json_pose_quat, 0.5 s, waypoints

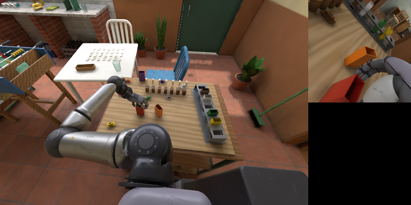R 175 -465 876, 0 0 -100, -100 6 0, 52, tips 13 6 105, 20 71 105, 5 72 105, -8 34 55. Base. Head -85 52. Camera 57 -77 1419, 5 -61 -79, -100 -9 0
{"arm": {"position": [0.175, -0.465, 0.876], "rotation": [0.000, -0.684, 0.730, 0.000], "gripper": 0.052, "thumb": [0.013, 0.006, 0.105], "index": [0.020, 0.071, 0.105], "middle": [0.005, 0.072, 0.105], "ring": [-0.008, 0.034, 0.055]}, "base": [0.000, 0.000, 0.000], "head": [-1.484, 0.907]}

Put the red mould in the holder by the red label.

{"arm": {"position": [0.175, -0.465, 0.868], "rotation": [-0.001, -0.684, 0.729, -0.002], "gripper": 0.027, "thumb": [0.013, 0.021, 0.103], "index": [0.019, 0.061, 0.105], "middle": [0.005, 0.061, 0.104], "ring": [-0.008, 0.034, 0.053]}, "base": [0.000, 0.000, 0.001]}
